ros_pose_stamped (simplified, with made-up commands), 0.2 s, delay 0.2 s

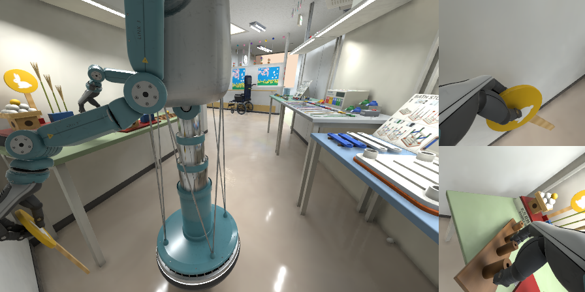R 526 -235 883, -14 -15 -98, 99 0 -14, 78, tips 15 2 125, 21 95 127, 5 95 126. L 381 335 699, -10 -16 -98, -62 -76 19, 3, tips 16 -37 125, 21 -55 125, 5 -55 125. Base. Camera -74 677 1036, -7 -93 -37, -100 8 -1
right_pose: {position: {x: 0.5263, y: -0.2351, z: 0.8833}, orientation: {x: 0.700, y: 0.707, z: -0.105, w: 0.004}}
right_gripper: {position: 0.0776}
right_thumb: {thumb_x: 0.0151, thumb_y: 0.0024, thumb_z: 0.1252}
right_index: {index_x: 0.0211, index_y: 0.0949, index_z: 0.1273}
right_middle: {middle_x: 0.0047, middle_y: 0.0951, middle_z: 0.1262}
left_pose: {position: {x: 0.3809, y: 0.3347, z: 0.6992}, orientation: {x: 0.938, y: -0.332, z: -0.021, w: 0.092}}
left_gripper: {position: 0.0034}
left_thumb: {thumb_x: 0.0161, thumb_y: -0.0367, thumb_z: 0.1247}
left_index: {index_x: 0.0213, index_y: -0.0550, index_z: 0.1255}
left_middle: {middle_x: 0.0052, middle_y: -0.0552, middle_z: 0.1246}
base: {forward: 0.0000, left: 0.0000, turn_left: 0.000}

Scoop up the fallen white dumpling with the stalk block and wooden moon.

right_pose: {position: {x: 0.5113, y: -0.2336, z: 0.8528}, orientation: {x: 0.705, y: 0.704, z: -0.063, w: 0.053}}
right_gripper: {position: 0.0631}
right_thumb: {thumb_x: 0.0158, thumb_y: 0.0198, thumb_z: 0.1253}
right_index: {index_x: 0.0198, index_y: 0.0930, index_z: 0.1269}
right_middle: {middle_x: 0.0054, middle_y: 0.0859, middle_z: 0.1259}
left_pose: {position: {x: 0.3808, y: 0.3348, z: 0.6994}, orientation: {x: 0.938, y: -0.332, z: -0.021, w: 0.092}}
left_gripper: {position: 0.0000}
left_thumb: {thumb_x: 0.0190, thumb_y: -0.0586, thumb_z: 0.1163}
left_index: {index_x: 0.0200, index_y: -0.0402, index_z: 0.1189}
left_middle: {middle_x: 0.0051, middle_y: -0.0485, middle_z: 0.1213}
